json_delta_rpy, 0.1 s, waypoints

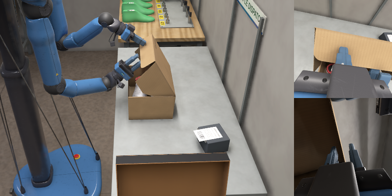R 488 -44 293, 76 -7 64, -64 5 77, 30. L 521 64 327, 82 -7 -57, -9 -100 0, 0. Base. Camera 324 -1532 1137, 11 80 -59, 99 -13 1

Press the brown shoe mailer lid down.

{"right": {"position": {"x": -13.0, "y": -2.3, "z": -5.4}, "rotation": {"roll": -0.1, "pitch": -0.8, "yaw": -0.1}}, "left": {"position": {"x": 0.6, "y": 0.2, "z": -0.3}, "rotation": {"roll": 0.3, "pitch": 0.7, "yaw": 0.0}}, "base": {"forward": -0.1, "left": 0.2, "turn_left": 0.0}}
